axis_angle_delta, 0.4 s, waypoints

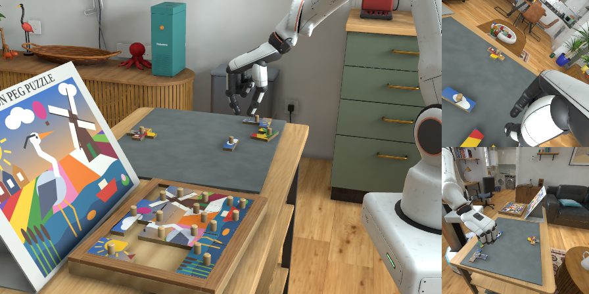R 418 -495 832, 1 1 -100, 94 -33 1, 3, tips 22 49 177, 22 85 179, 9 62 105, -14 57 94, -30 55 85. Base. Camera 555 983 1301, -5 -93 -37, -100 4 3

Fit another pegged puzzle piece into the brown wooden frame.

position: -4.4 -5.8 -0.7; rotation: -0.15 0.03 0.99 4.3; gripper: 0.4; thumb: 0.0 0.0 0.0; index: 0.1 0.0 0.0; middle: 0.0 0.0 0.0; ring: 0.0 0.0 0.0; little: 0.0 0.0 0.0
